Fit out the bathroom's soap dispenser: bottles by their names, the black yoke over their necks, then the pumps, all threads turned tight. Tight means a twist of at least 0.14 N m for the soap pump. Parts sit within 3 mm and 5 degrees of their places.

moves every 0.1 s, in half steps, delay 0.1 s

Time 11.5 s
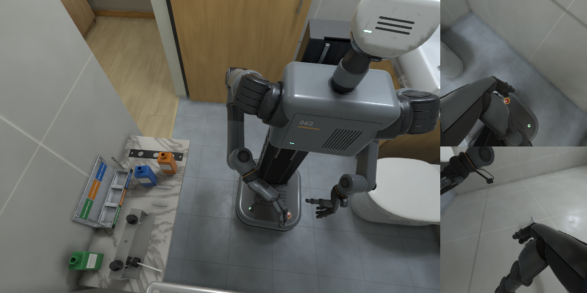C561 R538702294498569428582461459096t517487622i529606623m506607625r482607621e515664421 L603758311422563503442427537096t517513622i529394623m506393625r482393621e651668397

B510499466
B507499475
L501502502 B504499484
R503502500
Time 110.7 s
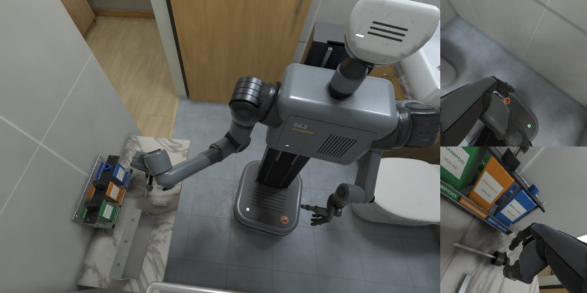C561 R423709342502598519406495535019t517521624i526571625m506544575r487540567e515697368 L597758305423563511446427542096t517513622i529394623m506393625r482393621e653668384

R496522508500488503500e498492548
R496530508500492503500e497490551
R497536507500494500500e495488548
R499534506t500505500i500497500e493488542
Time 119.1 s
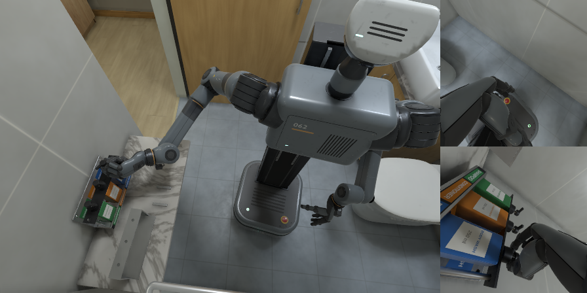C561 R397676332403493523481467408003t515532623i525560623m506545564r487542557e493663417 L597758305423563511446427542096t517513622i529394623m506393625r482393621e653668384

Rt501488500i502519500m500500506r500498506
Rt500497500i501513500m500500506r500499505
Ri501510500m500499505
Ri501508501
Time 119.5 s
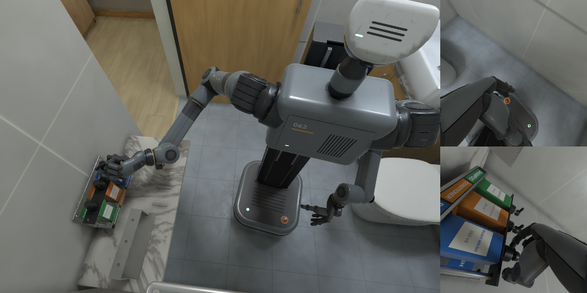C561 R397676332403493523481467408028t517516623i526577624m506544572r487540564e493663417 L597758305423563511446427542096t517513622i529394623m506393625r482393621e653668384

Rt500501500i499495501r500500501
Rt500501500i499491500
Ri499492500
hold
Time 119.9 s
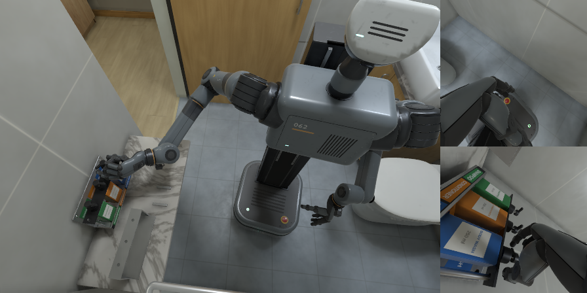C561 R397675332403493523481466408028t517518623i527580625m506544574r487540566e493663417 L597758305423563511446427542096t517513622i529394623m506393625r482393621e653668384

Ri500498500
hold
R503502500
R512504499
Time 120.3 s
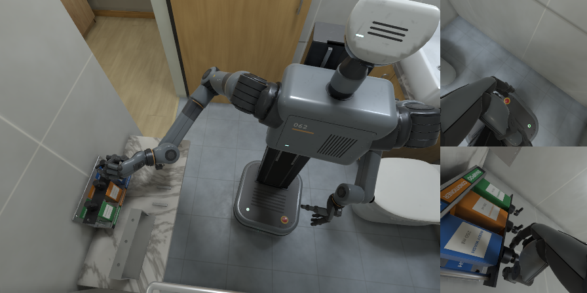C561 R397675332403493523481466408024t517518623i526575625m506544574r487540566e493663417 L597758305423563511446427542096t517513622i529394623m506393625r482393621e653668384

R524504495
R540504491
R551504488
R545504487
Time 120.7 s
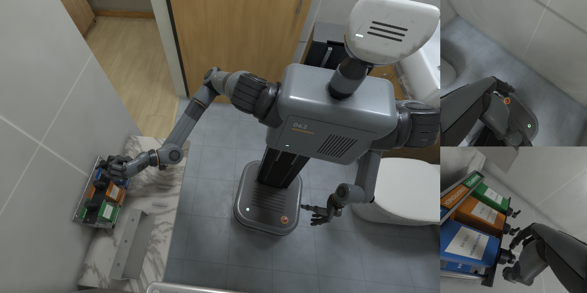C561 R402676331403493523481466408024t517518623i526574625m506544574r487540566e495664418 L597758305423563511446427542096t517513622i529394623m506393625r482393621e653668384

R531504492499502498500
R514502495495504496500
R503498498489508495500
R498492497479516491500
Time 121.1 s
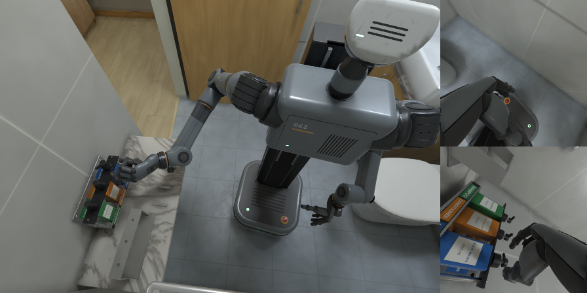C561 R409676329403495524479465409024t517518623i526574625m506544574r487540566e499666417 L597758305423563511446427542096t517513622i529394623m506393625r482393621e653668384

R495488496469524485500
R494484495461530484500e513564439
R494480495456534480500
R492480496454536477500
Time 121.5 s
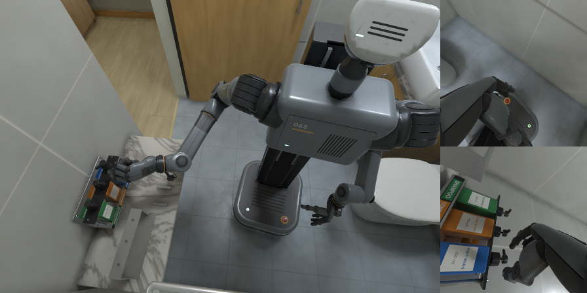C561 R408674329407507537464453420024t517518623i526574625m506544574r487540566e502677408 L597758305423563511446427542096t517513622i529394623m506393625r482393621e653668384

R492480499452536478500
R492480499453536479500
R490480500454536477500
R489480498454536477500
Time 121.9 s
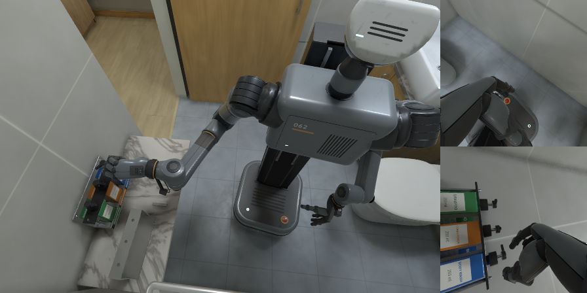C561 R407670329425541553435437457024t517518623i526574625m506544575r487540566e503690388 L597758305423563511446427542096t517513622i529394623m506393625r482393621e653668384

R490480500455538478500
R488480501453538479500
R488480504453536479500
R485484506452536478500e460482400
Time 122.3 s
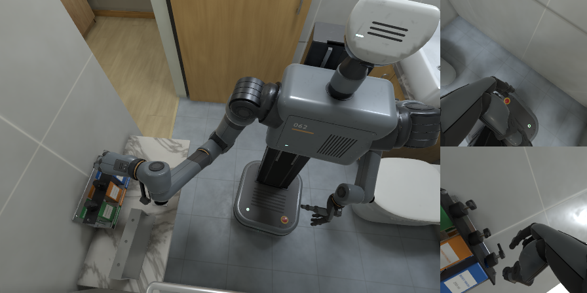C561 R405666329449570550419441499024t517518623i526574625m506544575r487540566e499694363 L597758305423563511446427542096t517513622i529394623m506393625r482393621e653668384

R484490504455536478500
R482494506455536478500
R481498508455536478500e469462409
R481500508460532482500e483458404
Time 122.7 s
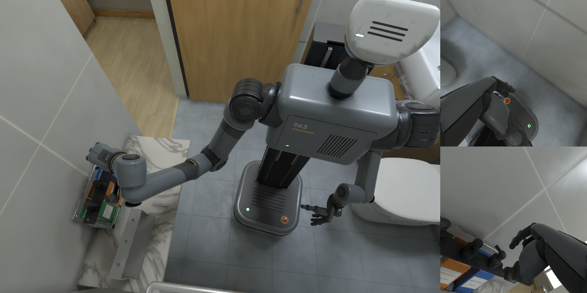C561 R403664329474591532416462540024t517518623i526574625m506544575r487540566e491689342 L597758305423563511446427542096t517513622i529394623m506393625r482393621e653668384

R485504506467526485500e492458410
R491504504477518489500e496466436
R495502504487512495500e496476461
R497502502493506497500
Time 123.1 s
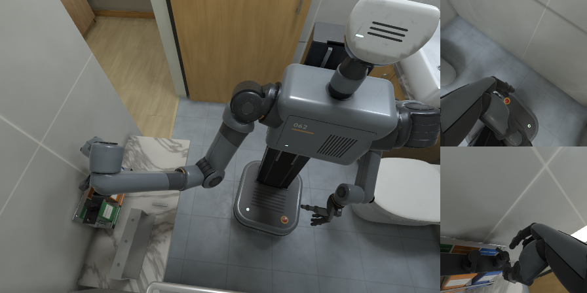C561 R400665330490599511423485563024t517518623i526574625m506544575r487540566e488681324 L597758305423563511446427542096t517513622i529394623m506393625r482393621e653668384

R498502501e503490483
hold
R500502500
hold
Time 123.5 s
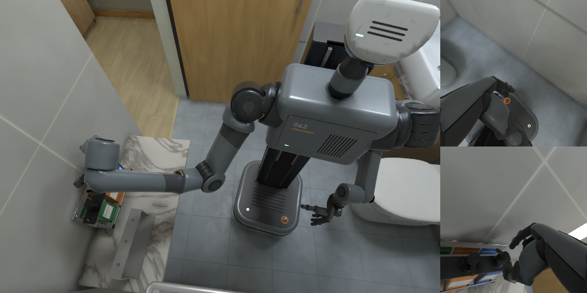C561 R400665330492599508425489565024t517518623i526574625m506544575r487540566e489678321 L597758305423563511446427542096t517513622i529394623m506393625r482393621e653668384

hold
Rt500499500i500502500m500500501
Rt500493501i501510502m500501512
Rt500482502i502517502m500510532
Rt500474499i502525499m500539545
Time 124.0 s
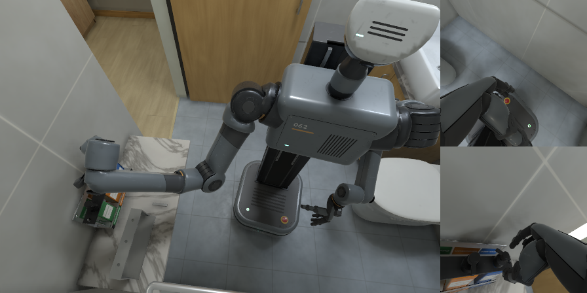C561 R400665330491599508425488565027t517517624i526578625m506543578r487540566e489679321 L597758305423563511446427542096t517513622i529394623m506393625r482393621e653668384

Rt500477497i502522497m500560535
Rm500543517
Rm500525501
Rm500511499
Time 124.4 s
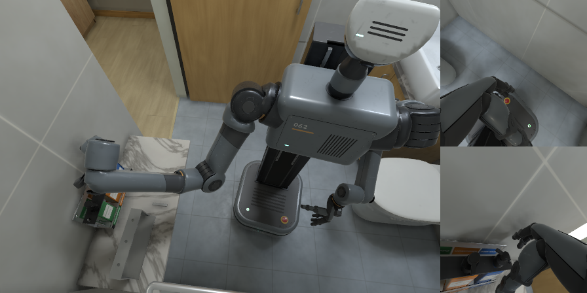C561 R400665330491599508425488565095t516489623i529605624m506596626r487540566e489679321 L597758305423563511446427542096t517513622i529394623m506393625r482393621e653668384

hold
Rt500501500i500499500m500502499
R498502501
R497504500500502500500t500504502i500496501m500495500
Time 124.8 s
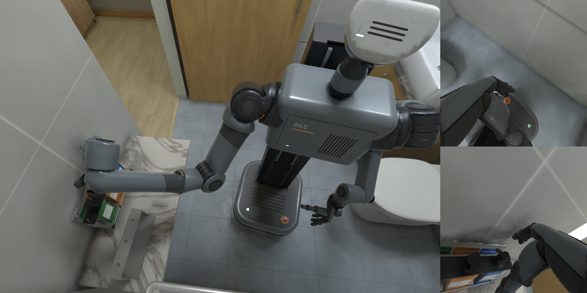C561 R400665330491599508425488565096t516488622i529605624m506606625r487540566e489679321 L597758305423563511446427542096t517513622i529394623m506393625r482393621e653668384

R496504501t500506502i500500499m500499501
R494504502500502500500t500514503i501500500m500496501r500500499
R494504502500502500500t500502501i500504499r500500501
R494506502500502500500t500503499i500498498m500492499r500500501
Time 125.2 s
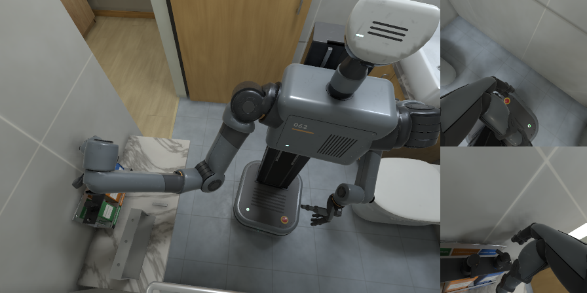C561 R399665330492599508426488566088t517495624i528597626m506603625r487540566e488678321 L597758305423563511446427542096t517513622i529394623m506393625r482393621e653668384

R494506502500502500500t500506499i499493499m500489500
R493504500501502502500t500509500i499492499m500489500
R493504500501502502500t500510499i499491499m500488500
R494504502500502500500t500510500i499490500m500488500
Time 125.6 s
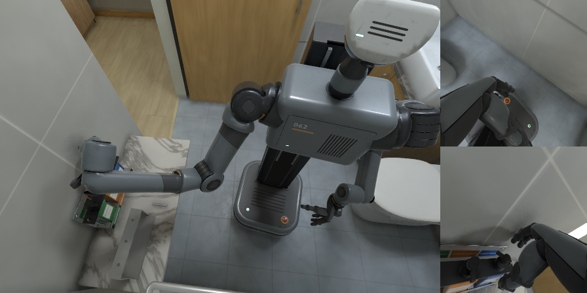C561 R398666331492599509427488567075t517502624i528592625m506593625r487540567e487678321 L597758305423563511446427542096t517513622i529394623m506393625r482393621e653668384

R494506502500502500500t500510500i499489500m500490500
R496512501500502500500t500501500i500497500m500499500
R496522501500502500500t501509499i500496499m500496499r500501498
R497534500t500499500i500498500m500497500r500501500
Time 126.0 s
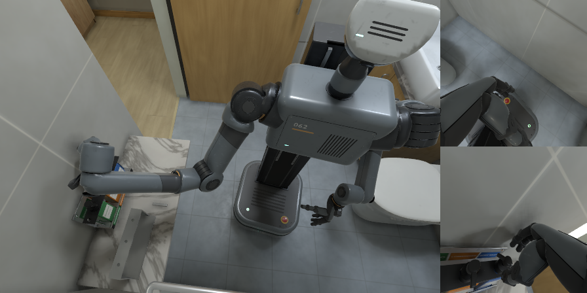C561 R396667331491599509428487568050t517513624i527580625m506580625r487540567e487678321 L597758305423563511446427542096t517513622i529394623m506393625r482393621e653668384

R498546501t500503500i500495500m500495500
R500546500t500507500i499491500m500492500r500500501
R500534500t500511500i499488500m500488500
R500520500t500511500i499490500m500489500
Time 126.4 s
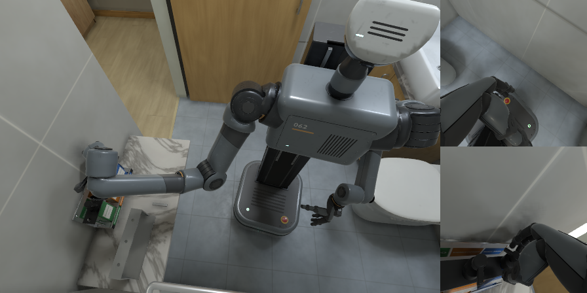C561 R396674331492599509428488568044t517516624i526576625m506576625r487541567e490681323 L597758305423563511446427542096t517513622i529394623m506393625r482393621e653668384

Rt500503500i500495500m500495500
Rt500504499i500498499m500497499
Rt501515496i499493498m500493497r500500497
R500506500t502525492i499489496m500488495
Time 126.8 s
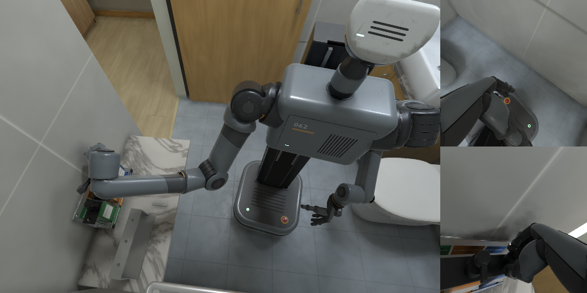C561 R396677331491599509428487568026t517524624i525566624m506567625r487541567e491682323 L597758305423563511446427542096t517513622i529394623m506393625r482393621e653668384

Rr500500497
Rt502524493i499488497m500487495r500500497
Rt502523493r500500497
Rt502522493r500500497
Rt502521494i499489497m500488496r500500497
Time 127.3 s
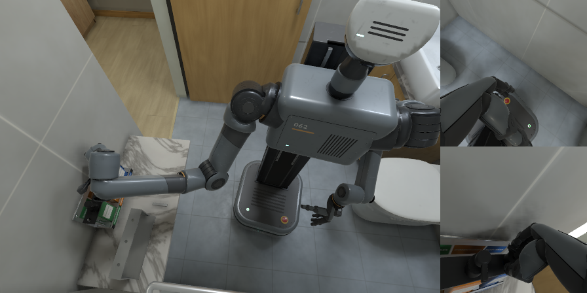C561 R396677331491599509428488568023t517526623i525565624m506566624r487541562e491682323 L597758305423563511446427542096t517513622i529394623m506393625r482393621e653668384

Rt502519494i499490497m500489496
R500502500500498500500t501517495i499491497m500490496r500501497
R500498500500492500500t501516496i499491498
R500498500500490500500i499492498m500490497
